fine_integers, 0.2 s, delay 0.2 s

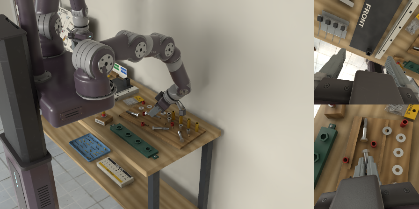R 447 38 801, -32 56 -77, 86 50 1, 9. L 319 423 982, 0 0 -100, 34 -94 0, 94. Base. Camera -435 -1180 1749, 51 69 -52, 80 -60 0
44735,3756,80074,-12449,-21741,-4593,879,31858,42264,98220,30924,5351,-30,9400,0,0,0

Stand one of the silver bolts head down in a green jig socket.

44745,3763,81546,-9091,-23675,-5790,30,31852,42251,98227,30926,5351,-26,9400,-20,15,0
